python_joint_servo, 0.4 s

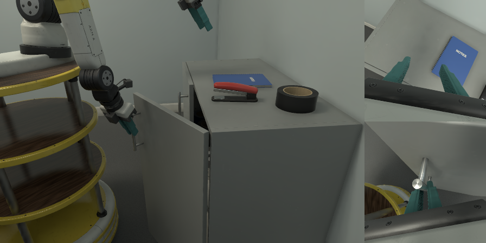R joints -36 67 -3 112 -75 -21 10, 409 232 673, -9 45 -89, 98 19 0, 12. L joints 27 16 -25 114 -18 14 -154, 445 623 1001, 27 45 -85, 86 -51 0, 67. Camera 1101 -267 1114, -60 67 -44, 75 66 -2
right.servo_j([-0.634, 1.172, -0.050, 1.953, -1.315, -0.361, 0.181])
right.gripper.move(0.012)
left.servo_j([0.469, 0.282, -0.429, 1.981, -0.307, 0.237, -2.694])
left.gripper.move(0.067)

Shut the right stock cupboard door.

right.servo_j([-0.761, 1.233, 0.008, 1.760, -1.007, -0.225, 0.313])
right.gripper.move(0.000)
left.servo_j([0.470, 0.279, -0.436, 1.978, -0.310, 0.242, -2.691])
